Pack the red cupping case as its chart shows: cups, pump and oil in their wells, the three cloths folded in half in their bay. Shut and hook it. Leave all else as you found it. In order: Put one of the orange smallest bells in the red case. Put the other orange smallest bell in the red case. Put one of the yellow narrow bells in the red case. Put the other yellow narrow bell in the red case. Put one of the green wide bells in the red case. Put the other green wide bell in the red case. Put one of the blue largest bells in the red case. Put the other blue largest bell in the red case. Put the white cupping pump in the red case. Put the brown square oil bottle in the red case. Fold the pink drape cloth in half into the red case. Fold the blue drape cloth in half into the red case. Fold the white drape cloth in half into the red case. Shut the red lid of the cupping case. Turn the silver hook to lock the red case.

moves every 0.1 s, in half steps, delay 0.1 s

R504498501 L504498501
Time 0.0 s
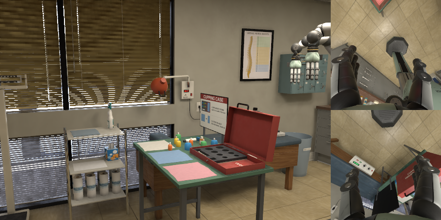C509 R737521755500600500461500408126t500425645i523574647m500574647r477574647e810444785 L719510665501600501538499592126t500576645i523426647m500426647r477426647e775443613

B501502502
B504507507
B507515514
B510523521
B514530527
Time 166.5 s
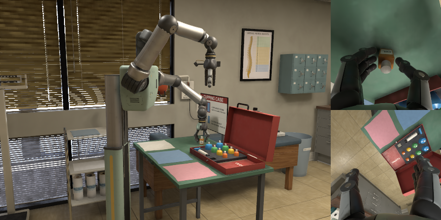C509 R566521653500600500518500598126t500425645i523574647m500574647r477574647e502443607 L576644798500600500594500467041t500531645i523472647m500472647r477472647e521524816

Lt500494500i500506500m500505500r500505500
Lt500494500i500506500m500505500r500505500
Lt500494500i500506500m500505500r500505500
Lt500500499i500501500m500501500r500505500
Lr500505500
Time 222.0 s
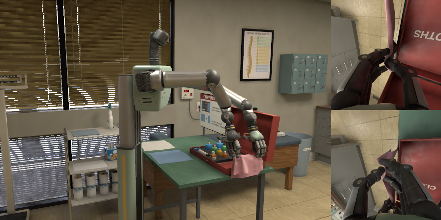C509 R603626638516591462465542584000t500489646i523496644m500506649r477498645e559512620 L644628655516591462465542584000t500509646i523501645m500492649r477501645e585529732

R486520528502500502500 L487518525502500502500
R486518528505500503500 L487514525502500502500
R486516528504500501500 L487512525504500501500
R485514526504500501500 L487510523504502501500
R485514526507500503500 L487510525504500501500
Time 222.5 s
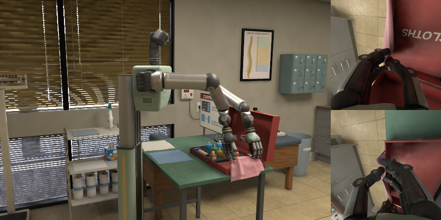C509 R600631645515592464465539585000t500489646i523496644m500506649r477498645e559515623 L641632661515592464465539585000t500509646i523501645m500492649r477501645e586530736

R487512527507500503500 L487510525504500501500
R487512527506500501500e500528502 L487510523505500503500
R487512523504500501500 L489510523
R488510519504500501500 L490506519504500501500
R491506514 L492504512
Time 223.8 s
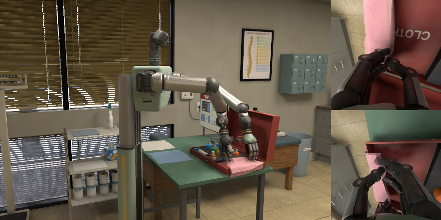C509 R596635654513594470464533587000t500489646i523496644m500506649r477497645e559521625 L638637669513594468464534587000t500509646i523502645m500492649r477501645e586531742

hold
hold
hold
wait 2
R497498503 L497498503
R495500505502500502500 L495500505502500500500
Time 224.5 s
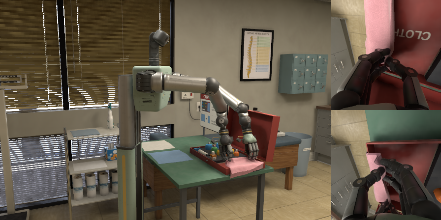C509 R596635654513594470464533587000t500489646i523496644m500506649r477497645e559521625 L638636669513594468464534587000t500509646i523502645m500492649r477501645e586531742

R492502512505500503500 L492502510502500502500
R489504517507500503500 L491502514504500501500
R487506523507500503500 L490504521505502503500
R487508525509502504500 L489506523505502503500
R487508525509500504500 L489506523506500501500
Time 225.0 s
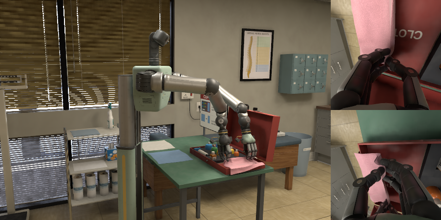C509 R594637659510596476463526589000t500489646i523496644m500506649r477497645e559523625 L636638674511595472464531588000t500509646i523502645m500492649r477501645e586530743

R485506526509500504500 L488506521506500501500
R487506525509500504500 L488506519505500503500
R490510521509500502500 L490506519507500503500e500500492
R491512514507500503500 L491508514507500503500e499496486
R492514510504500501500 L492510510
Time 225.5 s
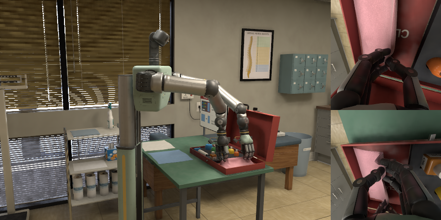C509 R591640666506598483463518591000t500489645i523496644m500506649r477497645e559526625 L634640679509597477463525590000t500509646i523502645m500492649r477501645e586530744

R493516508504500501500 L493514508504500501500
R495516505504500501500e497524497 L494514510504500501500
R495514503504500501500e496528491 L495512505504500501500
R494512501504500501500e496524493 L495510505504500501500
R496508501 L494506501
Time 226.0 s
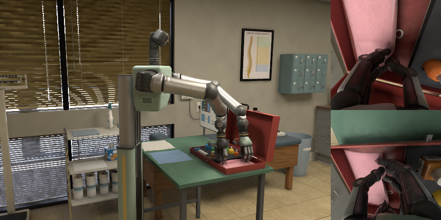C509 R590645668505599486462514591000t500489645i523496644m500506649r477497645e558531624 L633644681508598480463521590000t500509646i523502645m500492649r477501645e585531742

R498504500502500500500 L497502503
R496502501
L498498500
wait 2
Rt500510495i500502500m500490495r500500499 Lt500490495i500499500m500511495r500498500
R498498498t500502498i500511502m500500498r500509501 Lt500500498i500490502m500501497r500490502
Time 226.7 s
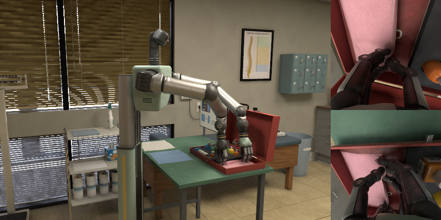C509 R590646668505599487462514592000t500489645i523496644m500506649r477497645e558532624 L633645682508598481463521590000t500509646i523502645m500492649r477501644e585532742

Rt500493499i500515501m500510498r500518501 Lt500511499i500486501m500489498r500485502
Rt500489500i500518502m500513499r500515501 Lt500515500i500482501m500488498r500485501
Rt500488500i500516501m500513499r500516501 Lt500515501i500484501m500487499r500484501
Rt500493501m500507500 Lt500509500i500488500
Lt500504500i500493501m500496500
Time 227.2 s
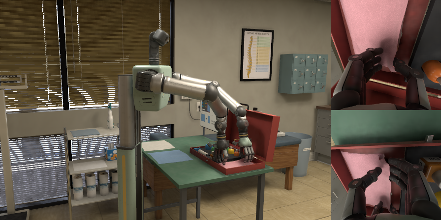C509 R590646668505599487462514592022t500479645i523518646m500519647r477518646e558532624 L633645682508598481463521590026t500523645i523482646m500479647r477481647e585532742

Rt500499500 Lm500499500
Li500498500
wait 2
R498496498 L498496500
R498494498 L496494501502500502500
R498490500502500502500 L496490501
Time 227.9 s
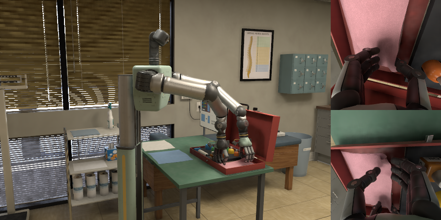C509 R590645668505599487462514592024t500478645i523520646m500519647r477520646e558532624 L633645682508598481463521591028t500524645i523478646m500478647r477478647e585532742

R498486500 L496486501504500501500
R496482501504500501500 L497482503504500501500
R496478501 L497480503504500501500
R496478501504500501500 L495478505505500503500
R495476505504500501500 L493476506507500503500
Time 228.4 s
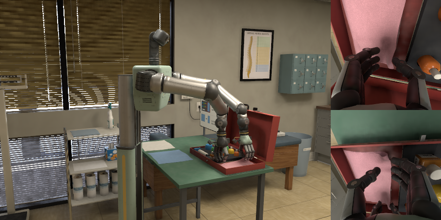C509 R590641669504599491462510592024t500478645i523520646m500519647r477520646e558529620 L632640683506599485462516591028t500524645i523478646m500478647r477478647e586528741

R493472506504500501500 L491472508507500503500
R492468502504500501500 L493468506507500503500
R493462497504500501500 L493462504507500503500
R493456495 L491456498507500503500
R494450491502500502500 L491450496506500501500
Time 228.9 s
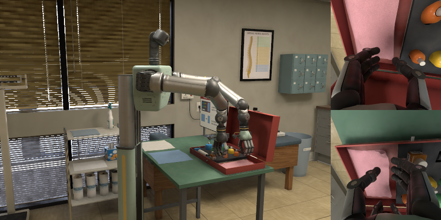C509 R589633669503600494462506592024t500478645i523520646m500519647r477520646e558525617 L631633684504599490462511592028t500524645i523478646m500478647r477478647e586524741

R492448490 L490448494506500501500
R492452490502500502500 L492450493505500503500
R492460491502500502500 L492458493505500503500e502472479
R496470493502500502500 L493472495
R497482495 L495482497
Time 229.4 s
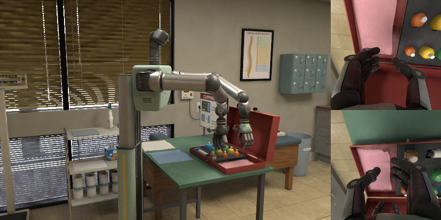C509 R588620667502600497462504592024t500478645i523520646m500519647r477520646e558517610 L629620683502600495462506592028t500524645i523478646m500478647r477478647e587514739

hold
L498494500502500500500
hold
R496498499
hold
